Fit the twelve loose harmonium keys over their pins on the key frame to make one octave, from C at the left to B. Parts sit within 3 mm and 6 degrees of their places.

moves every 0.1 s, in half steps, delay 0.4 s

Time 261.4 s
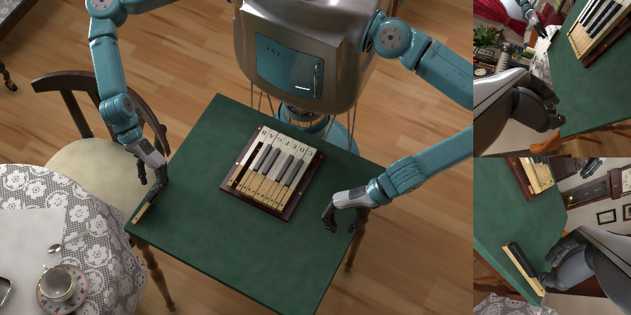C561 R429886446483590459586493449022t515528624i521565625m504565625e405823542 L551867403488591461598505482022t515472625i521435626m504434625e640819452

hold
hold
hold
R501500502
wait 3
R495512491521500492500e510496464
R493524483541502483500
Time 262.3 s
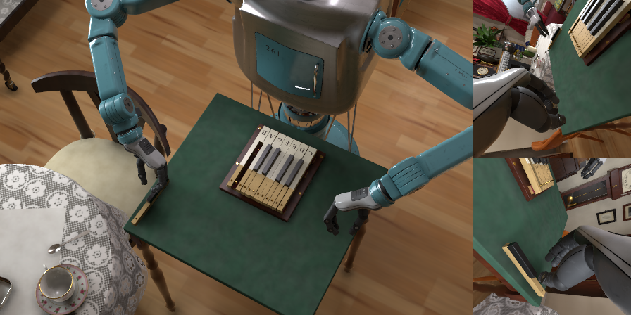C561 R429886446483590459586493449022t515528624i521565625m504565625e405823542 L551866403488591461598506482022t515472625i521435626m504434625e640818453

R494534478551502480500
R494540478553502479500
R497538483541502483500
R500528493520502491500
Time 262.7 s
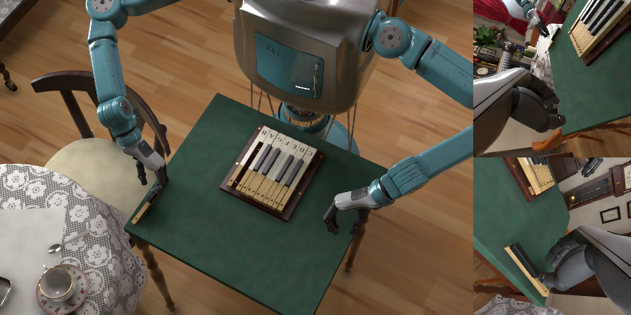C561 R429888445486594468586495449022t515528624i521565625m504565625e405823540 L551866403488591461598506482022t515472625i521435626m504434625e640818453

R497518499506500499500
hold
hold
R500500500
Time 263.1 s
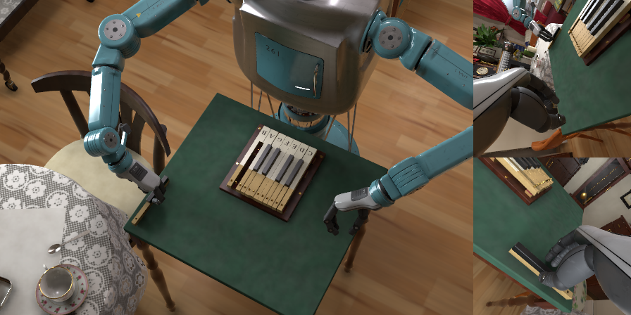C561 R429896442500600499585500447022t515528624i521565625m504565625e414827521 L551867403488591461598506482022t515472625i521435626m504434625e640818453

R500500500
Rt500509500i500491500m500492500
hold
Ri500493500
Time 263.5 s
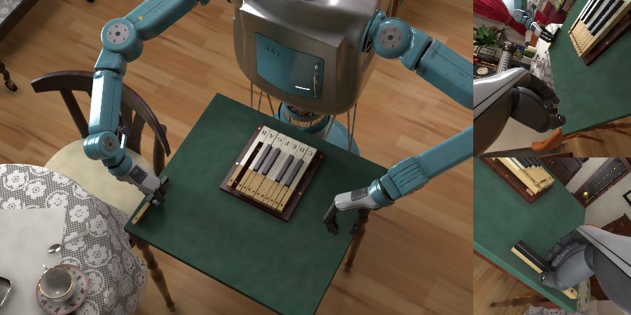C561 R429897443500600500585500447022t515528624i521565625m504565625e416829519 L551867403487591461598506482022t515472625i521435626m504434625e640818453

hold
Rt500506499i500496499m500496499
Rt500508498i500495499m500495498
Rt501510498i500494499m500494498
Rt501512497i500493498m501494497
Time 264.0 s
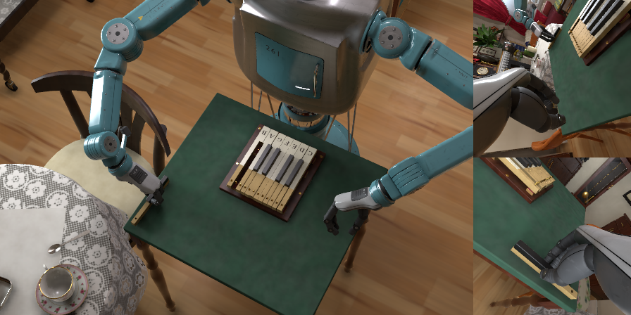C561 R429897443500600500585500447010t515534625i521559626m504559626e416829519 L551867403487591461598506482022t515472625i521435626m504434625e640818453

Rt501514496i500492497m501493497
Rt501515494i500492496m501493496
hold
hold
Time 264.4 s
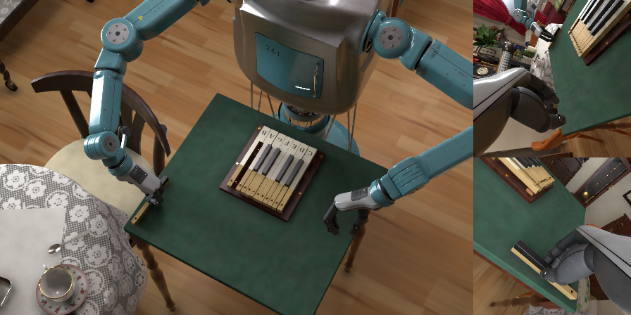C561 R429897443500600500585500447008t515535625i521558626m504558626e416829519 L551867403488591461598506482022t515472625i521435626m504434625e640818453

hold
R500496500t500503500i498499501m499500501
R500480500t500505500i497499501m498500501
R503458501t500507499i496498500m498499500
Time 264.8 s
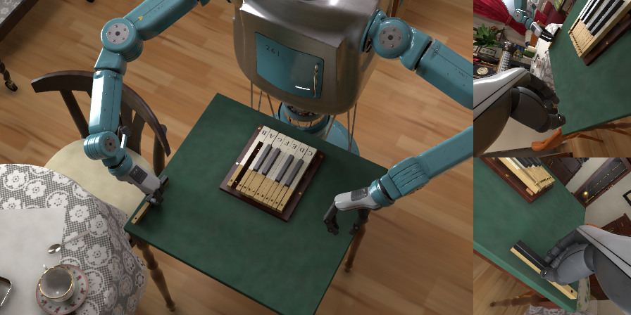C561 R428897443500600500585500447007t515535625i522557625m505557625e416829519 L551867403488591461598506482022t515472625i521435626m504434625e640818453

R512432505t500509499i498496499m499497499e483458514
R526418508t500510497i500493497m500496497e480448521
R555436519t500510496m502495496e479456524
R581468529502498499500e483472523
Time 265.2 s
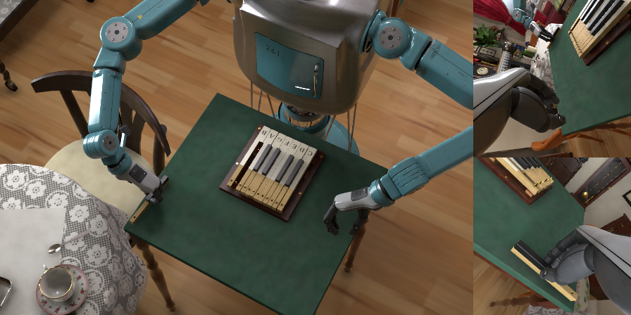C561 R428895443500600500585500447009t515535625i520559627m503559626e415828519 L551867403488591461598506482022t515472625i521435626m504434625e640818453

R602488536t501502499m502499500e489480520
R612494537502496499500t501503498e494482510
R615498540t502505498m501498502e498482501
R618502540t502508497m500497501e504482491
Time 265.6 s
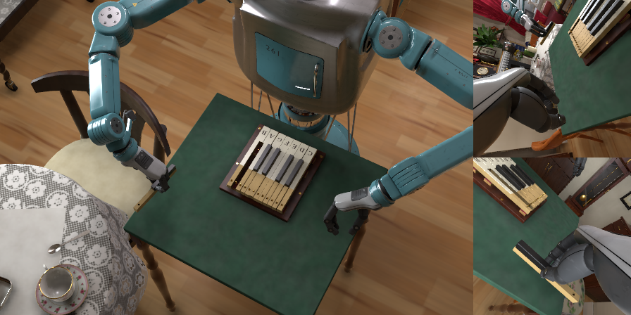C561 R437881445499600500585501447008t515535625i519558626m503558625e411819524 L551867403487591461598506482022t515472625i521435626m504434625e640818453

R618500540501498497500t502511497e511478480
R616500541501496497500t502513497m499497498
R613500539
R606504536502498499500
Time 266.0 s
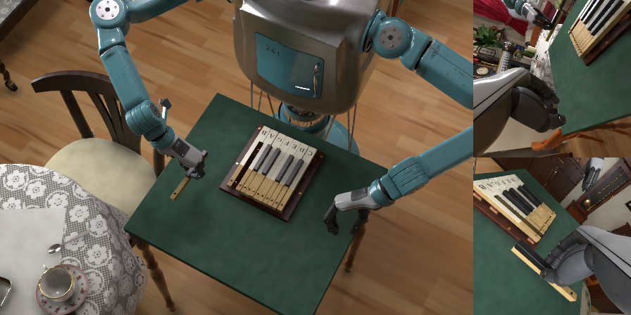C561 R460880453499600501586501449009t515534624i519557625m505557626e410815526 L551867403488591461598506482022t515472625i521435626m504434625e640818453

R584508530502498499500
R559512522e525492467
R530512513 L500500500
R511510503
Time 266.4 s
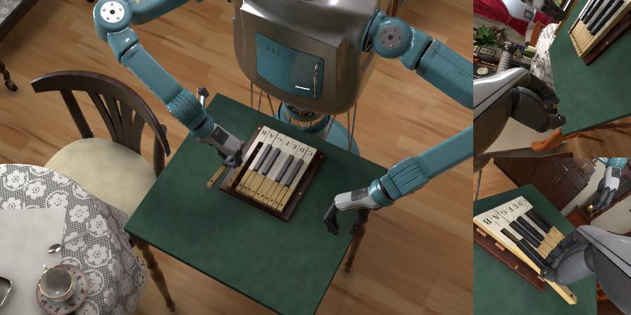C561 R484880461500600501587501450008t516536625i519559626m504557626e413810520 L551867403488591461598506482022t515472625i521435626m504434625e640818453

hold
R500502500
hold
hold
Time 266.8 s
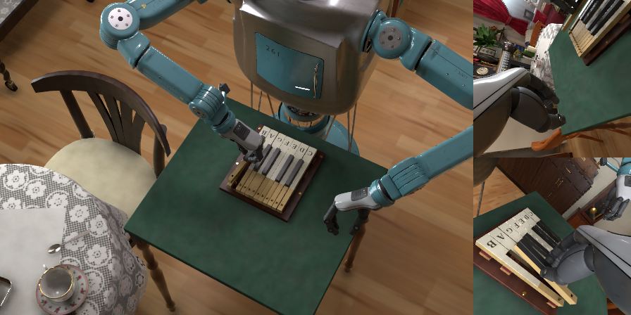C561 R495883465500600502587501451008t516536625i519559626m504558626e418808513 L551867403488591461598506482022t515472625i521435626m504434625e640819453

hold
R498500501499496498500
R498502501498490497500
R497504502496486493500
R497506502496484493500
R497508502497488495500
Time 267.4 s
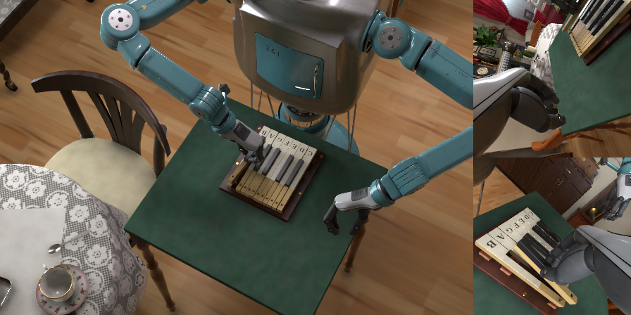C561 R495883465500600502587501451008t516536625i519559626m504558626e418809513 L551867403487591461598506482022t515472625i521435626m504434625e641818453

R498510501500494496500
R500510500502498496500
R499508498503500498500
R501508497
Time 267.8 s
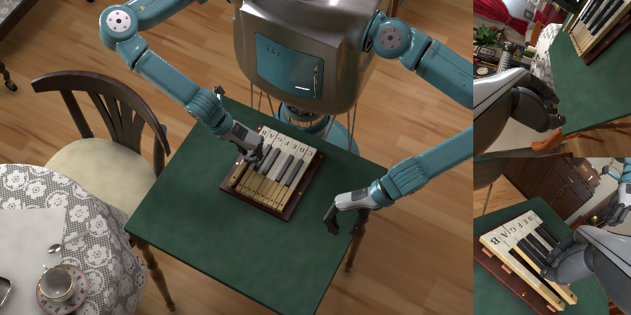C561 R494884465504600500591496459008t516536625i519559626m504558626e417812515 L551867403487591461598506482022t515472625i521435626m504434625e641818453

R501510497502500499500
R500512500498500501500
R500510504491500505500e504482495
R503508505486500508500e504474495
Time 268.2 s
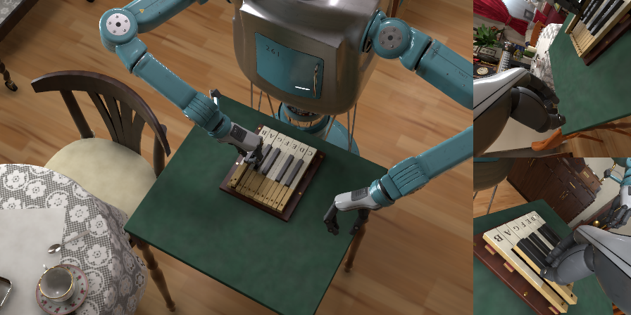C561 R494886465506600501592494462008t516536625i519559626m504558626e417815515 L551867403488591461598506482022t515472625i521435626m504434625e641818453

R503506505486500508500
R503504505490500506500
hold
R501500502498500501500
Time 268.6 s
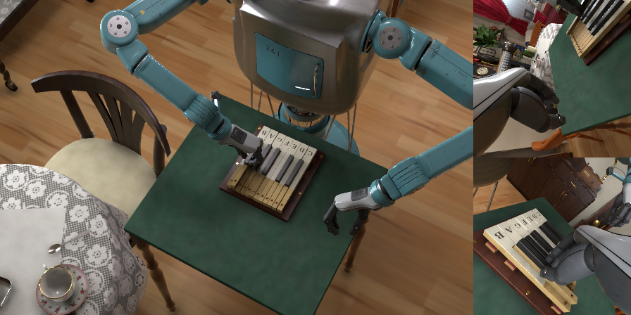C561 R494888465505600499592495462008t516536625i519559626m504558626e417815514 L551866403488591461598506482022t515472625i521435626m504434625e641818453

hold
hold
Rt499495500i500504500m500502500
Rt499491499i500506500m500503500
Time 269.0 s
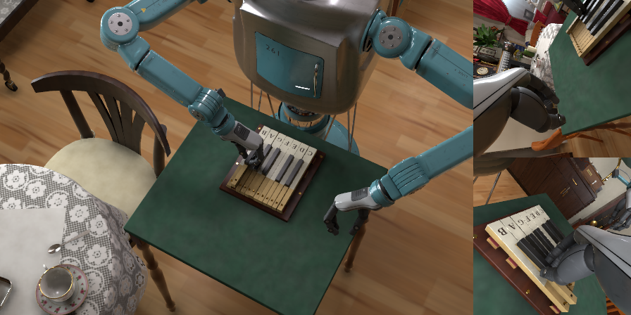C561 R495889466501600491592496462008t516536625i519559626m504558626e417812514 L551867403488591461598506482022t515472625i521435626m504434625e640818453

Rt498489499i499507500m500503500
Rt499494499i500503500
Rt500502501i501499500
Rt501505501m500499500
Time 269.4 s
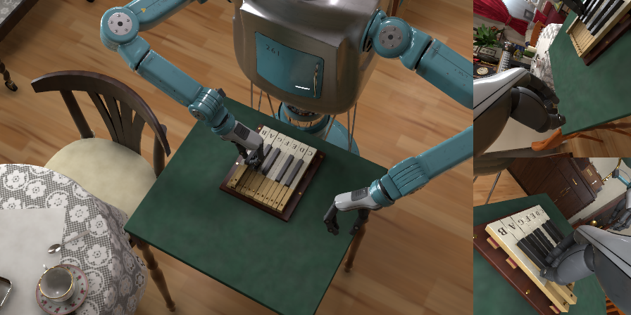C561 R495889466501600491592496462009t516535625i519560626m504558626e417812514 L551867403487591461598506482022t515472625i521435626m504434625e640818453

Rt501505501i501498500m500499500
Rt500504500m500500499
Ri501500500
hold
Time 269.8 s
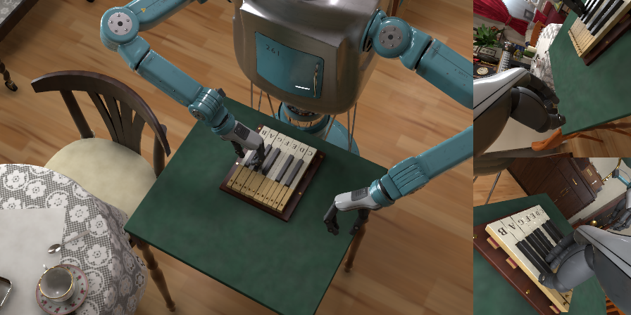C561 R495889466501600491592496462021t515527624i519565626m504561626e417812514 L551867403487591461598506482022t515472625i521435626m504434625e640818453

hold
R500494500t500496500i500502500m500505500
R500486500
R490474503498502501500t500496500
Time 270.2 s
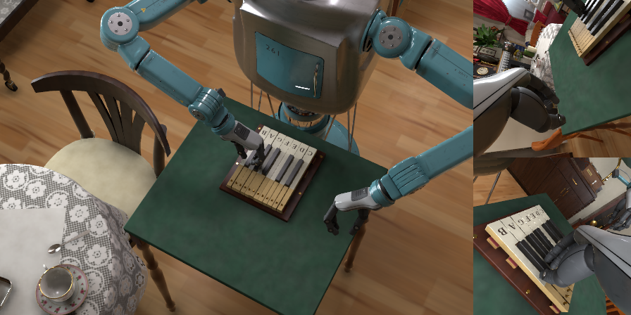C561 R495889466501600491592496462014t515533625i521563626m504561625e417812514 L551867403488591461598506482022t515472625i521435626m504434625e640818453

R477466509494506501500e481474527
R446466519488512503500e462474559
R418472529484516505500
R393474539480522505500
R383474545475524505500
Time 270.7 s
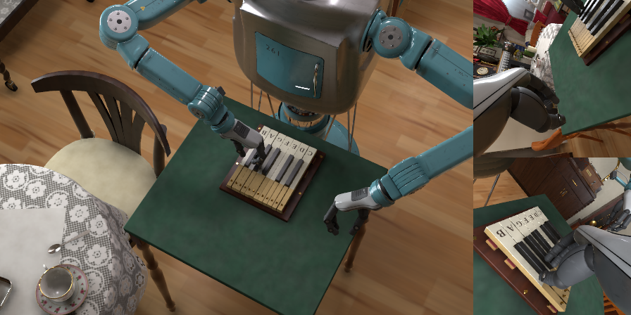C561 R494886466500600491592496462021t515529625i521565626m504565625e417811515 L551867403487591461598506482022t515472625i521435626m504434625e640818453

R383476545474524503500
R393480539476522502500
R421486527483516503500
R450490517489510502500
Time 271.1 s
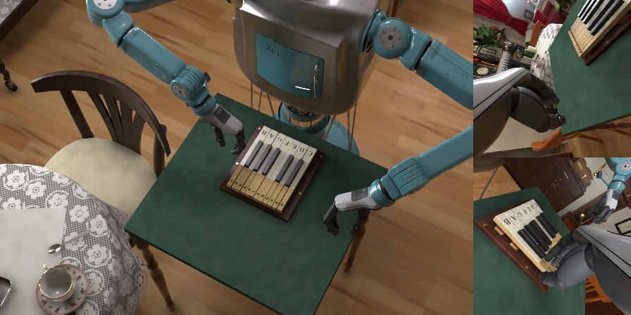C561 R478880471496598480587493452022t515528625i521565626m504566625e407807534 L551867403487591461598506482022t515472625i521435626m504434625e641818453

R476496507496506500500
R492500502
hold
hold
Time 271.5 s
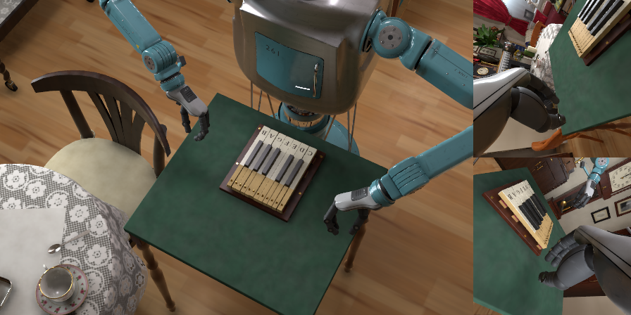C561 R457875479490593464579486441022t515528625i521565626m504566625e402810564 L551866403487591461598506482022t515472625i521435626m504434625e641818453

hold
hold
hold
hold
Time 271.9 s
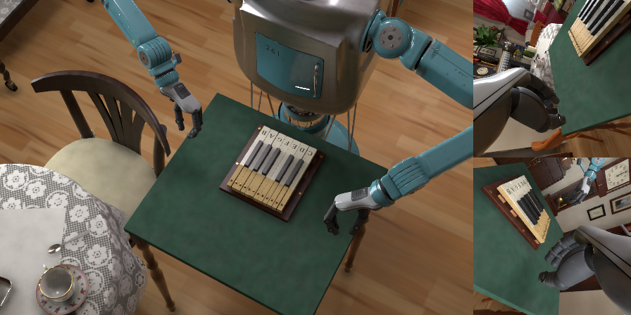C561 R454874480489592463578485439022t515528625i521565626m504566625e402811569 L551867403487591461598506482022t515472625i521435626m504434625e641818453

hold
hold
hold
hold
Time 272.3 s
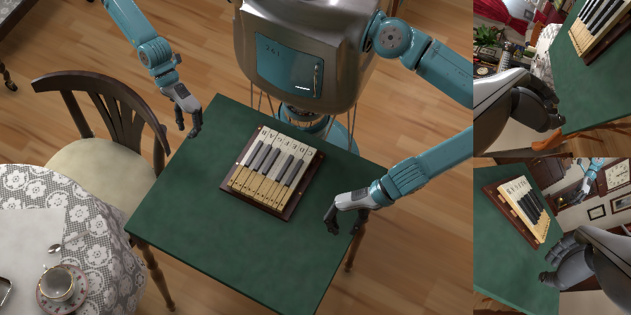C561 R454874480489592463578485439022t515528625i521565626m504566625e402811568 L551867403488591461598506482022t515472625i521435626m504434625e641818453

hold
hold
hold
hold
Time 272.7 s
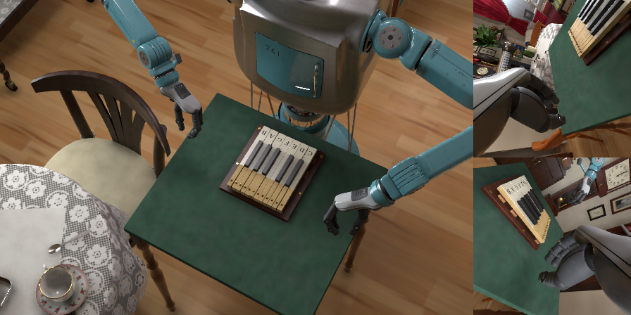C561 R454874480489592463578485439022t515528625i521565626m504566625e402811568 L551867403487591461598506482022t515472625i521435626m504434625e640818453

done
